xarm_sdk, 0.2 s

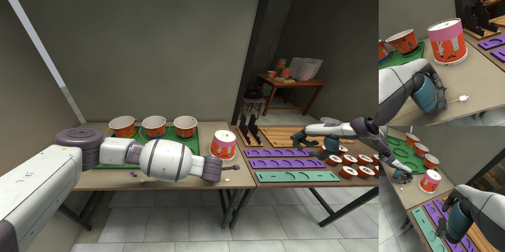R 590 -482 1023, 0 0 -100, 87 50 0, 9, tips 24 37 133, 26 80 135, 8 54 93. L 638 -141 799, 0 -25 -97, -99 -13 3, 0, tips 25 -44 132, 28 -69 134, 9 -54 90. Base. Head 0 35. Camera 222 0 1415, 82 0 -57, 0 -100 0
right.set_servo_cartesian([590.3, -481.6, 1023.3, -179.9, 0.1, 119.9])
right.set_gripper_position(67)
right.move_thumb(24.1, 37.3, 133.1)
right.move_index(26.2, 80.0, 135.0)
right.move_middle(8.5, 54.2, 93.1)
left.set_servo_cartesian([637.5, -141.4, 798.8, 178.0, -14.6, -81.9])
left.set_gripper_position(0)
left.move_thumb(24.6, -44.1, 132.3)
left.move_index(27.5, -69.3, 134.4)
left.move_middle(8.6, -53.8, 89.6)
base.move(0.0, 0.0, 0.0)
head.move(0.1, 35.0)

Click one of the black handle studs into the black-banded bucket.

right.set_servo_cartesian([590.2, -481.6, 1023.4, -179.9, 0.1, 119.9])
right.set_gripper_position(68)
right.move_thumb(24.1, 36.9, 132.8)
right.move_index(26.2, 79.9, 134.8)
right.move_middle(8.4, 54.2, 92.7)
left.set_servo_cartesian([637.5, -141.4, 799.7, 178.1, -14.6, -81.9])
left.move_thumb(24.6, -52.1, 129.3)
left.move_index(28.5, -61.3, 131.4)
left.move_middle(8.6, -53.8, 85.6)
base.move(0.0, 0.1, 0.0)
